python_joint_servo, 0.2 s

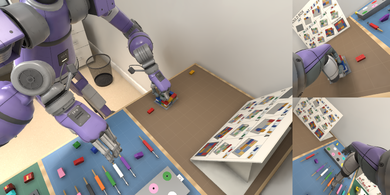R joints 69 62 -34 143 -129 97 -119, 418 -206 226, 0 0 -100, 100 0 0, 96, tips 15 -12 123, 21 106 124, 4 106 125, -13 107 122. L joints 31 44 -32 130 15 -73 40, 408 162 29, 1 -1 -100, -99 17 -1, 0, tips 18 -35 105, 19 -58 105, 7 -43 71, -10 -40 63. Torso joints 404. Base. Camera 658 -331 655, -37 55 -75, 85 52 -4
right.servo_j([1.209, 1.084, -0.591, 2.502, -2.254, 1.686, -2.086])
right.gripper.move(0.096)
right.move_thumb(0.015, -0.012, 0.123)
right.move_index(0.021, 0.106, 0.124)
right.move_middle(0.004, 0.106, 0.125)
right.move_ring(-0.013, 0.107, 0.122)
left.servo_j([0.533, 0.774, -0.551, 2.277, 0.267, -1.269, 0.706])
left.gripper.move(0.000)
left.move_thumb(0.018, -0.035, 0.105)
left.move_index(0.019, -0.058, 0.105)
left.move_middle(0.007, -0.043, 0.071)
left.move_ring(-0.010, -0.040, 0.063)
torso.move(0.404)
base.move(0.000, 0.000, 0.000)

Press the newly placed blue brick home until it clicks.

right.servo_j([1.213, 1.078, -0.594, 2.495, -2.256, 1.688, -2.090])
left.servo_j([0.515, 0.762, -0.566, 2.236, 0.245, -1.234, 0.701])
left.gripper.move(0.003)
left.move_thumb(0.018, -0.034, 0.106)
left.move_index(0.018, -0.061, 0.108)
left.move_middle(0.007, -0.043, 0.073)
left.move_ring(-0.010, -0.041, 0.066)
